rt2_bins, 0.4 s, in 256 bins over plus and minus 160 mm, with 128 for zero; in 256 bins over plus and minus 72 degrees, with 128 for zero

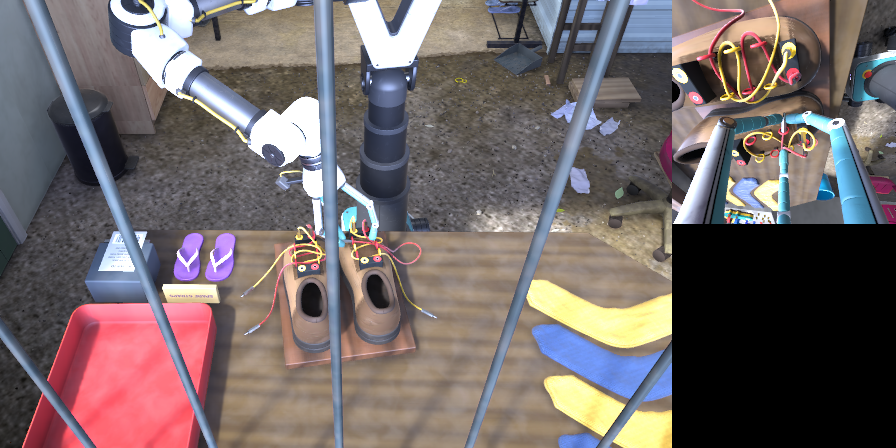R 456 -188 900, 15 22 -96, -75 66 4, 39, tips 0 -9 199, 7 5 199, -52 30 200. Base. Camera 1298 -304 1835, -69 8 -72, 14 99 -2

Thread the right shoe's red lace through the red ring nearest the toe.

0 128 130 127 128 128 128 197 128 124 131 134 132 132 127 129 128 128 128 128
